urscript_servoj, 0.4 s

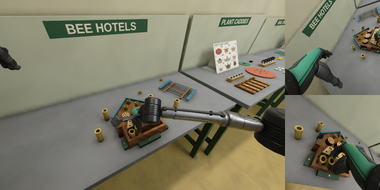R joints 75 37 -83 118 38 -77 68, 464 -19 100, 1 0 -100, 97 24 1, 24, tips 15 28 124, 24 67 125, 6 68 126, -10 42 58, -22 41 53. L joints 107 85 -61 117 94 -91 24, 410 331 397, 0 0 -100, -99 16 0, 96, tips 15 12 123, 21 -106 124, 4 -106 125, -13 -107 122, -28 -104 102. Torso joints 271. Base. Head -5 31. Camera 133 -8 521, 80 -8 -59, -9 -100 1
servoj([1.3125, 0.6498, -1.4502, 2.0532, 0.6696, -1.3522, 1.1901]) # right
rq_move(191) # right
set_thumb([0.015, 0.028, 0.124]) # right
set_index([0.024, 0.067, 0.125]) # right
set_middle([0.006, 0.068, 0.126]) # right
set_ring([-0.010, 0.042, 0.058]) # right
set_little([-0.022, 0.041, 0.053]) # right
servoj([1.8660, 1.4754, -1.0665, 2.0393, 1.6471, -1.5929, 0.4270]) # left
rq_move(0) # left
set_thumb([0.015, 0.012, 0.123]) # left
set_index([0.021, -0.106, 0.124]) # left
set_middle([0.004, -0.106, 0.125]) # left
set_ring([-0.013, -0.107, 0.122]) # left
set_little([-0.028, -0.104, 0.102]) # left
set_torso([0.271])
set_base([0.000, 0.000, 0.0000])
set_head([-0.0890, 0.5355])

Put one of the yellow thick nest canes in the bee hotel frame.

rq_move(182) # right
set_thumb([0.015, 0.027, 0.124]) # right
set_index([0.024, 0.069, 0.126]) # right
set_middle([0.006, 0.070, 0.126]) # right
set_ring([-0.010, 0.042, 0.057]) # right
set_little([-0.022, 0.042, 0.052]) # right
set_base([0.000, 0.000, -0.0002])
